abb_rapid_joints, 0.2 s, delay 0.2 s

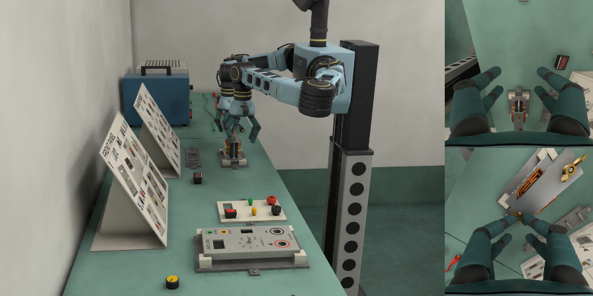R joints 76 31 -83 116 79 -96 39, 377 -55 113, 0 -1 -100, 71 71 -1, 8, tips 19 -10 130, 19 13 132, -19 20 131, -19 -20 131. L joints 78 70 -74 132 -90 96 60, 363 235 161, 0 0 -100, 100 -1 0, 55, tips 19 36 131, 19 -35 131, -19 -35 131, -19 36 131. Torso joints 728. Base. Camera 581 1778 635, -9 -95 -31, -100 10 1
T_ROB_R: MoveAbsJ [76.4,30.7,-82.6,115.8,79.5,-95.8,38.8], vmax, fine, tool0;
T_ROB_R: g_MoveTo 7.5;
T_ROB_R: Set_thumb [19.4,-10.4,130.4];
T_ROB_R: Set_index [18.6,13.3,131.6];
T_ROB_R: Set_middle [-18.6,19.5,131.2];
T_ROB_R: Set_ring [-18.6,-20.1,131.4];
T_ROB_L: MoveAbsJ [78.2,70.3,-74.0,131.6,-90.0,96.2,60.4], vmax, fine, tool0;
T_ROB_L: g_MoveTo 55.3;
T_ROB_L: Set_thumb [18.6,36.0,130.5];
T_ROB_L: Set_index [18.6,-35.4,130.9];
T_ROB_L: Set_middle [-18.6,-35.3,130.7];
T_ROB_L: Set_ring [-18.6,35.8,131.0];
Set_torso [727.5];
Set_base [0.0,0.0,0.0];

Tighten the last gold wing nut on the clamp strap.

T_ROB_R: MoveAbsJ [75.3,31.2,-81.8,117.0,78.6,-96.5,53.9], vmax, fine, tool0;
T_ROB_R: g_MoveTo 0.0;
T_ROB_R: Set_thumb [16.8,-5.9,132.0];
T_ROB_R: Set_index [18.6,11.0,130.4];
T_ROB_R: Set_middle [-18.6,19.4,131.2];
T_ROB_R: Set_ring [-18.6,-20.0,131.4];
T_ROB_L: MoveAbsJ [78.2,70.2,-74.1,131.4,-90.1,96.2,60.3], vmax, fine, tool0;
T_ROB_L: g_MoveTo 56.0;
T_ROB_L: Set_thumb [18.6,36.2,130.5];
T_ROB_L: Set_index [18.6,-35.8,131.0];
T_ROB_L: Set_middle [-18.6,-35.6,130.7];
T_ROB_L: Set_ring [-18.6,36.4,131.0];
Set_base [0.1,0.1,0.0];
